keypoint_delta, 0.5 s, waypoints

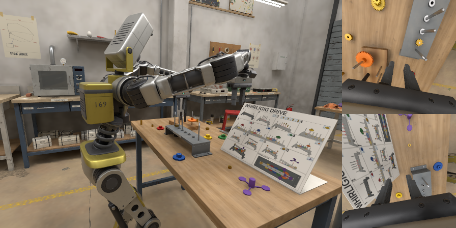R 320 119 822, 0 100 0, -90 0 -43, 36. L 77 222 1207, 0 100 0, -91 0 -42, 25. Base. Camera 407, 1 22 98, 100 -2 0

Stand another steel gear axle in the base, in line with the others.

R500500500 L496533659497499497505499501 B500500500
